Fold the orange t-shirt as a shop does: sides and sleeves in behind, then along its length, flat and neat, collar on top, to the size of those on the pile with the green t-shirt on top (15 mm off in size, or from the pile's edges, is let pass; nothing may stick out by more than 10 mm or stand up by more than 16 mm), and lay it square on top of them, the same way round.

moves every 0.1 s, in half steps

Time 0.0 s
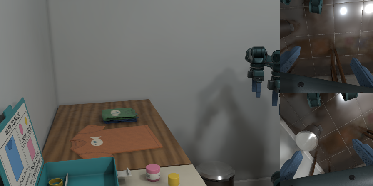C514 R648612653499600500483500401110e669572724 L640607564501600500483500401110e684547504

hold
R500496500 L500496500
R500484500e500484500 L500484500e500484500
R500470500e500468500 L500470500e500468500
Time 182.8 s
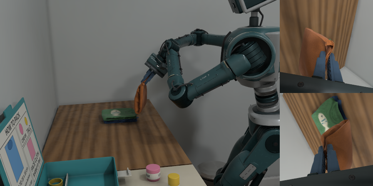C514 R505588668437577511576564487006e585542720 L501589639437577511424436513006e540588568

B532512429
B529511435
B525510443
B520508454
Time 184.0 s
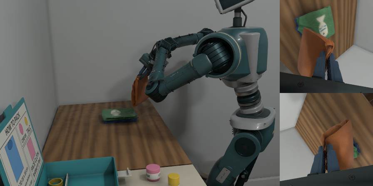C514 R507588696441577525570564470006e599542728 L497589669441577526429436530006e516588593

hold
R485500499500496500500 L488500498499496502500
R471500498501492503500 L479500494501492503500
R463500497501490503500 L472500494501490503500
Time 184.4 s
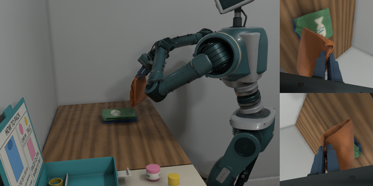C514 R503588695439576523571565473006e598542727 L495589668439576524429435527006e516588593

R462500499501490503500 L472500494501490503500
R460500498500490504500 L472498494501490503500
R458500497500488504500 L470498493501488503500
R456500497500486504500 L467500492500486504500
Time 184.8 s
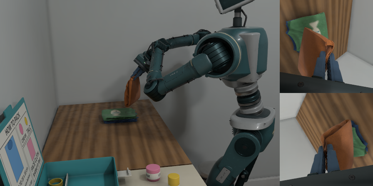C514 R494588695436574518571567480006e594543725 L488589666436574519428433520006e515587592

R452500497500486504500 L464500493500486504500
R450500496500486504500 L464500493499484504500
R448502496501484503500 L462500492500484504500
R446502495501482503500 L464502493501484503500
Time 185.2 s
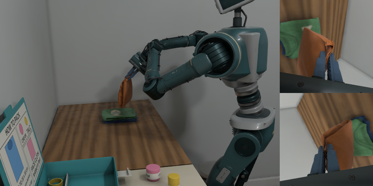C514 R483588694432573511572569488006e589545722 L480589665432573511428431512006e514585593

R445502494500482504500 L462504492501482503500
R445504494500484506500 L462504494500484504500
R444506496500484504500 L462504494500484504500
R446506495500484504500e467506473 L462506492500484504500e499494504
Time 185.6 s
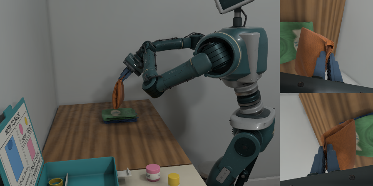C514 R471589693429571503571571497006e582547717 L472590663429571502429429503006e513583594

R447506493500486504500e468506471 L462508494500486504500e499492504
R449506494500488504500 L463506495500488504500
R451506495499488504500 L465506496500488504500
R457506495499488504500 L465506496500488504500
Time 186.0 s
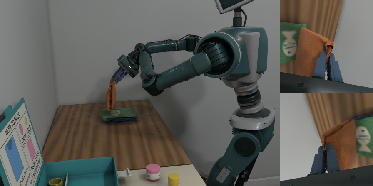C514 R460591692428569495569572504006e575550710 L464592662427569496432427496006e513581595

R459506495500490506500 L468506494500490504500
R461506496500492504500 L470508495500492504500
R463508495500494504500 L472508496500494504500
R465508496500496504500 L472508496499496504500
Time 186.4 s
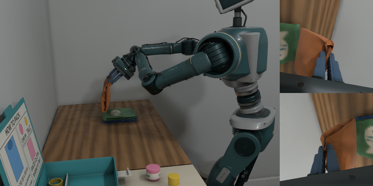C514 R452593690426567491566575507006e569553702 L457594661426566491434425492006e513580596

R469508497500496504500 L474508497
R482506497 L484506498501498503500
hold
R500498500 L500500500
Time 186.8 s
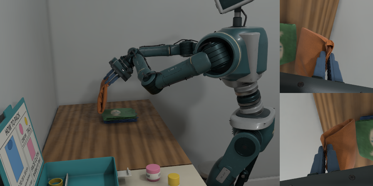C514 R449594690425566490565575508006e565555697 L454595661425565491435424492006e513579596

hold
hold
hold
hold
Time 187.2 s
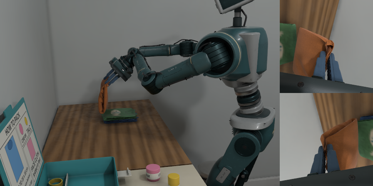C514 R449594690425566490565575508006e565555697 L454595661425565491435424492006e513579596

hold
hold
hold
hold
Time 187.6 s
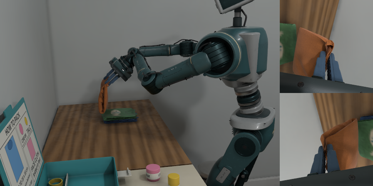C514 R449593690425566490565575508006e565555697 L454594661425565491435424492006e513579596

hold
R500508494 L500508494
R502514490 L502514490
R504518489 L503518491
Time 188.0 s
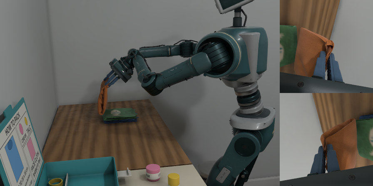C514 R449595689425566490565575508006e565556697 L454596660425565491435424492006e512581595

R510518495 L510516495
R515516499 L515516499
R518512503 L517512500
R520510503 L521512501
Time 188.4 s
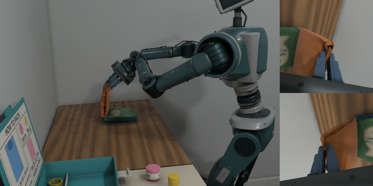C514 R453599689425566490565576508006e568557700 L458600659425565491435424492006e513583594

R523510502499500502500 L525510503
R527510502e524496532 L526508505499500502500
R528510504499500504500 L528508506499500504500
R528508504500500504500 L528510504499498504500
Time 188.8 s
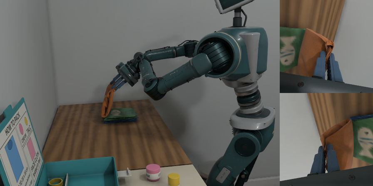C514 R458601689424564490563577508006e573557707 L463602660424564490436423492006e515586594

R528512504500498504500 L528510504500498504500
R528514504499498504500 L526514503500500504500
R528516504499500504500 L526516503500500506500
R526516503500500504500 L526518503500500506500
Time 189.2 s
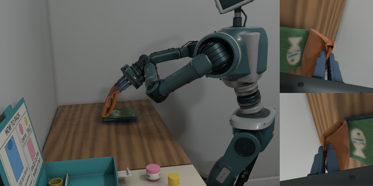C514 R464603690422561490561579508006e579559713 L469605661421561490440421492006e517589594

R526520503500500506500 L526518503498500506500
R525520503498500506500 L525520503498500506500
R523520502498500506500 L522520504500500506500
R521518501500500506500 L520518503500500506500
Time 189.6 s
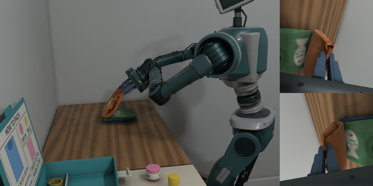C514 R469608691419558490557582507006e584562717 L474609662419557490443418493006e520592594

R520518503500500506500 L520520503500500506500
R518520504500500506500 L518520503500500506500
R516518502499498508500 L516518502500500506500
R515516501499500508500 L515518501499498508500
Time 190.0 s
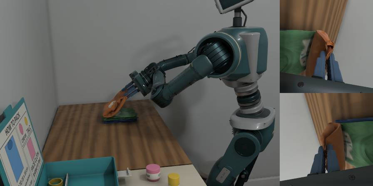C514 R473612692416554489553584507006e589567719 L478613662416554490447416493006e522595594

R514516503499500508500 L514518503499500508500
R512516502499500508500 L512516502500500506500
R510516502500500506500 L510516502500500506500
R511516500500500506500 L510516502499500508500
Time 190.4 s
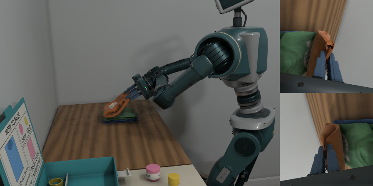C514 R476615692414549489549587506006e593572720 L481617663413549489452413494006e524597594

R510514502499500508500 L510514502498500506500
R506510502 L506508502499500504500
hold
hold
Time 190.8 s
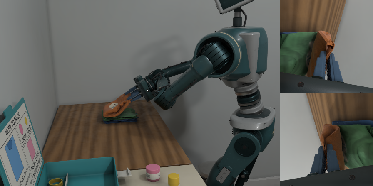C514 R477617692412547489546588506006e595576720 L482618663412547489454412494006e525598594

hold
hold
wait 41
R502502501 L503504499
R504506501499500502500 L504508500499500502500
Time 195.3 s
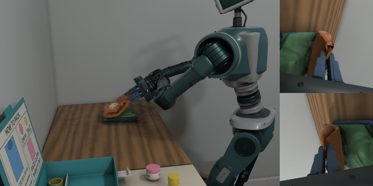C514 R477617692412547489546588506006e596576720 L482619663412547489454412494006e525598594

R506510502 L506510502
R506510502501500503500 L506510502501500503500
R504508500500500504500 L504508501500500504500
R504508500 L504508500
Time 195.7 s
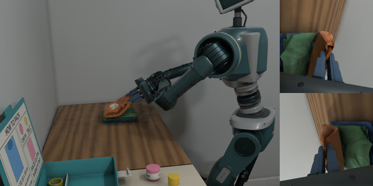C514 R478620692411545489545589506006e597579719 L483620663411545489456411494006e526599594

R504508501499500502500 L504510501499500502500
R504510501499500504500 L504510501499500502500
R504510501 L504510501500500504500
R504510501500500504500 L506510502
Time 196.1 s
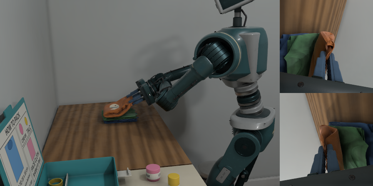C514 R479621693411543489543590505006e599581719 L484623664410543489457410494006e528599595

R504510501 L504510500499500504500
R504510500499500504500 L504510500499500504500
R504508501 L504510501
R504510501499500502500 L504510501501500503500
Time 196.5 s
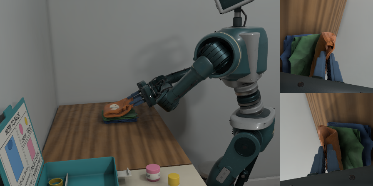C514 R480624693410541488541591505006e600584718 L485625664410542489459409495006e529600595

R502508501500500504500 L504510501500500504500
R502510501500500504500 L504510501499500504500
R504510501500500504500 L504508501499500504500
R504510501499500504500 L502510501500500504500
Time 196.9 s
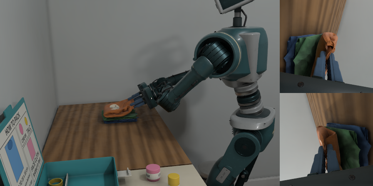C514 R481626693409539488539592505006e602587717 L486627664409539488461408495006e530601595

R502510501499500504500 L502510501500500504500
R502508501500500504500 L502510501499500504500
R503510499500500504500 L504510501499500504500
R502510501500500504500 L504510501500500504500
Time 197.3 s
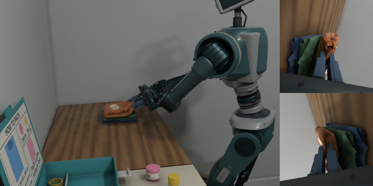C514 R481628693408536488536593505006e603590715 L486629664408536488464407496006e531601596

R502512501499500504500 L503510499500500504500
R501510503499500504500 L503510499499500504500
R504510501499500504500 L502510501499500504500
R504510501500500504500 L502510501
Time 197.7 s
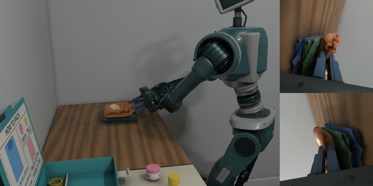C514 R482631693407534488534594504006e605593714 L487631664407534488467406496006e532602596

R502510501500500504500 L502510501500500504500
R502510501 L502512501
R502510501499500504500 L502512501
R500510500 L502510501499500502500
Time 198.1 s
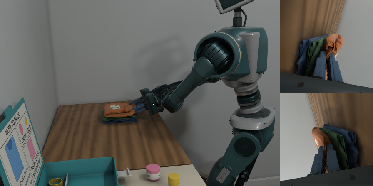C514 R482633694406532488531595504006e606596712 L487634664406532488468405496006e534603597

R501510498 L500508500499500504500
L500506500
hold
R499502502
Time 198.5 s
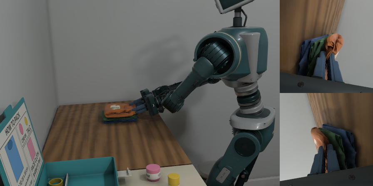C514 R482634693406531488531595504006e606597711 L487634665405530488470405496006e534603598

hold
hold
hold
R498494499500500500510 L496496499500500500510
R496488500499500502520 L496490499500500500520e487494500
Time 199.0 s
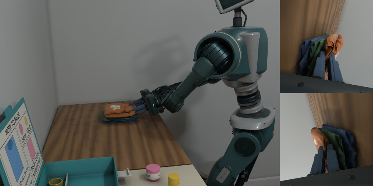C514 R482633693406531488531595504011e606596711 L487634664406531488470405496011e534603597

R496488500 L496488499
R496490500 L496492499
R498492499
hold
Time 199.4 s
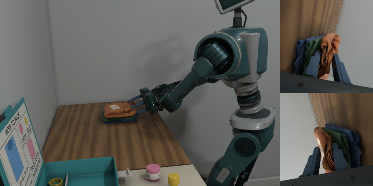C514 R481631694406531488530595504026e605596712 L487632664406531488470405496026e532602597

hold
hold
R504500500 L506498502
R510500502 L510498502
R514498503 L514498503
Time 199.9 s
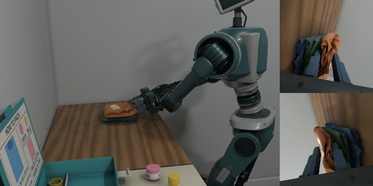C514 R483631694406531487530595504026e607596712 L488632664406531488470405496026e533602597

R515498501 L516500502
R516500502 L516500502
R518500503 L516500502
R518500503 L520500503
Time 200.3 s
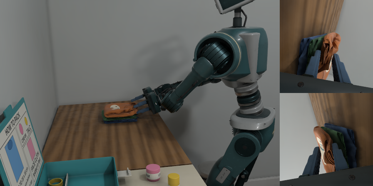C514 R486631694406530487530595503026e610597714 L491632665406531488470405496026e534602598

R520500503 L520498503
R521498501 L520498503
R520498503 L520498503
R520496503 L523498502
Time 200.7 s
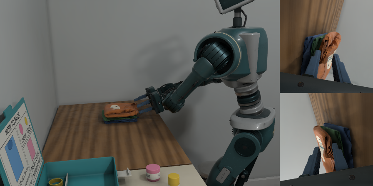C514 R490630695406531488530595504026e615597715 L496631666406531488470405496026e536603599

R523496502 L523496502
R521496501 L520496503
R518496503501500498500 L518496503
R516496502 L516496502501500498500
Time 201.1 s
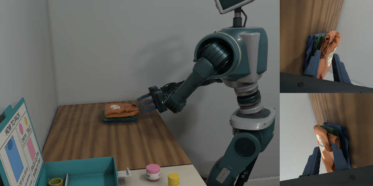C514 R495630695406531488531595504026e619596716 L500631666406531488470405496026e538604599

R516494502501500496500 L516494502500500496500
R515494501502500494500 L515492501500500494500
R514492503500500494500 L512492502500500494500
R513494500500500494500 L512494502500500494500
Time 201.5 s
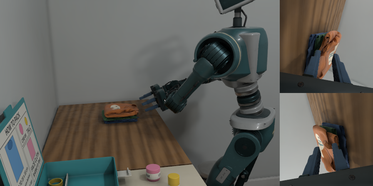C514 R498628695407534488534594504026e621594719 L503629666407534488466406496026e538604600

R510494502500500494500 L512494502502500494500
R506496500 L506496500501500496500
R502498501501500498500
hold
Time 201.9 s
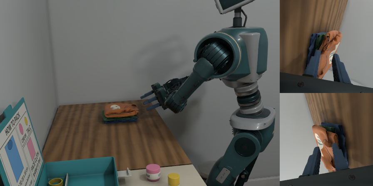C514 R500627696408537488537593505026e622591721 L505628667408537489463407495026e538604600

hold
R494486500500500496497 L494482500501500492497
R487470500502500490494 L485464499501500485500
R484462498502500488500 L478458496503500482497
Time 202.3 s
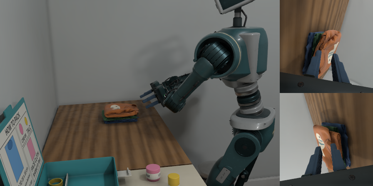C514 R498624696409540488540591505020e619587723 L503624667410542489458409495023e536603599

R484470498503500486496 L476466495503500482493
R478476496503500486500 L471472498503498482500
R472484494500500487496 L465482496503498482496
R463490495500500487500 L457488495503500482500
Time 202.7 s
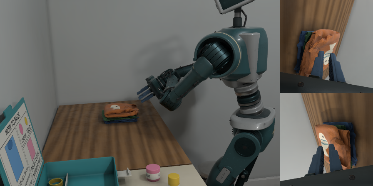C514 R494619695414549489549587506012e611579725 L497619666417555489446416493012e532600598

R455492494502500488497 L449492494503500482497
R449496494502500490500 L441494493503500482500
R445498492502500490500 L433496492503500482500
R441498491502500490500e432468477 L431498491503500482500
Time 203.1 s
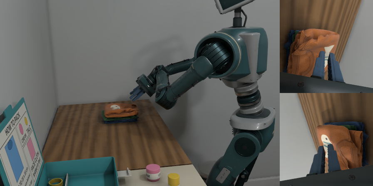C514 R483617693418556490556583507008e598574722 L484617664425566490435425492009e526597596

R439498492502500490500e429466472 L431500489503500482500
R441500493502500490500e436476466 L434500493504500484500
R445502492501500492497 L439504492503500486497
R450506492500500494500 L445508492502502488500
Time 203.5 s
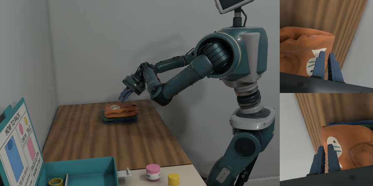C514 R470617691422562490561579508008e584568715 L470617662434575491426434490009e521593595

R453514493500500494500 L451514495502502488500
R457518495502500494500 L455518496502500490497
R459520495502500494500 L459522495501500492500
R463522495 L463524495501500492500
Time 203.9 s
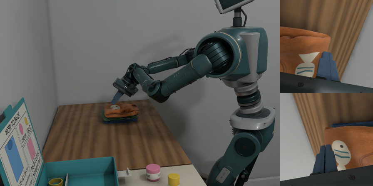C514 R460621690425566490565576508000e574569705 L460621661440580492421440490000e519589596

R467520496501500496500 L465522496503500492500
R479512499 L479514499
hold
hold
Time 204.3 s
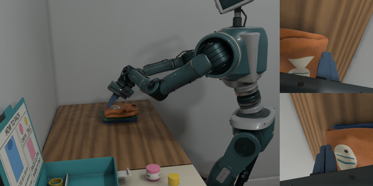C514 R456624689426567490566574509000e570570698 L455625660443582493419443489000e518588596

hold
hold
R500504500 L500504500
R500508500 L500508500
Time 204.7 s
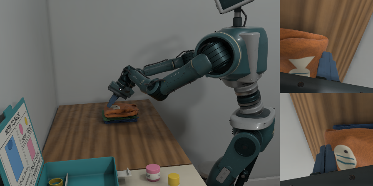C514 R456624690426567491566574509000e570570698 L455625660443582493419443489000e518588596

R498510499 L498512499
R498510499 L498512499
R500510500 L500512500
R500512500 L500510500
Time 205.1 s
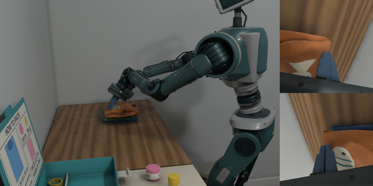C514 R456627689426567491566574509000e569572697 L455628660443582493419443489000e518588596

R500510500 L500510500
R500510500 L500512500
R500512500 L499512502
R500512500 L500512500
